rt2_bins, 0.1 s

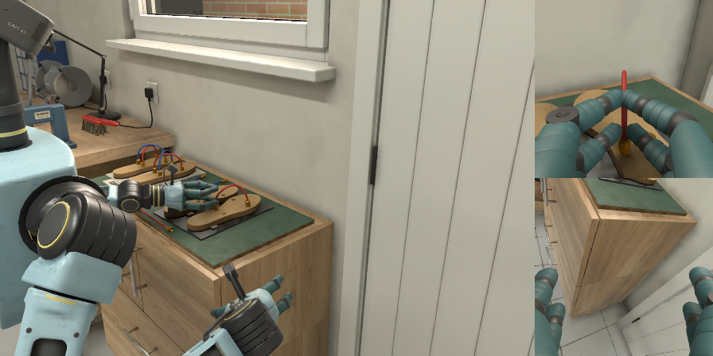R 340 -234 70, 56 68 -48, 83 -41 38, 112, tips 19 -66 131, 19 66 131, -19 66 131, -19 -66 131. L 562 197 86, 89 -45 -10, -45 -89 0, 0, tips 19 4 130, 19 -6 131, -19 -9 133, -19 10 133. Base. Camera -99 -772 599, 62 69 -37, 74 -67 -1

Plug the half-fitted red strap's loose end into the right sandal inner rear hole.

0 128 128 128 128 128 128 0 128 128 128 128 128 128 128 128 128 128 128 128 128 128 128 128 128 128 219 128 130 129 128 125 129 128 124 129 128 132 129 128 128 128
